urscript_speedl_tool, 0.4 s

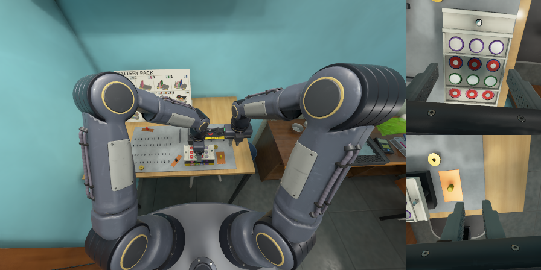R 144 603 387, 0 100 0, 100 0 4, 23. L -19 652 375, 0 100 0, 4 0 -100, 90. Base. Camera 742, 0 81 58, 100 0 0

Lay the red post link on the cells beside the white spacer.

speedl(in_tool([0.000, 0.000, 0.000, 0.00, 0.00, 0.00]), a=5) # right
rq_move(203) # right
speedl(in_tool([-0.152, -0.101, -0.055, -0.01, 0.00, -0.81]), a=5) # left
rq_move(138) # left
set_base([0.000, 0.000, 0.000])
